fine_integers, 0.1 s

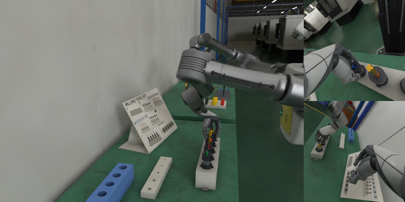R 587 -387 355, 0 0 -100, 40 92 0, 8, tips 17 34 123, 18 68 124, 7 47 80, -11 43 71. L 429 -85 128, 0 2 -100, 70 72 1, 38, tips 14 -24 134, 25 -78 136, 6 -78 136, -11 -43 71. Base. Camera 341 1155 627, 29 -92 -25, -96 -29 -2
58695,-38739,35464,6413,30752,35,781,1683,3353,12262,1815,6832,12401,718,4676,8002,-1052,4323,7104,42919,-8516,12840,-11807,-29039,-279,3771,1422,-2404,13397,2546,-7782,13562,649,-7809,13582,-1068,-4349,7139,0,0,0

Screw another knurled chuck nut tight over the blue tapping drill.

58685,-38794,35447,6416,30752,31,792,1728,3342,12263,1756,6846,12393,714,4692,7985,-1054,4331,7078,42874,-8631,12833,-16773,-26541,-77,2001,1568,-4181,13000,2445,-6982,13359,648,-6988,13270,-1067,-4347,6884,6,6,4
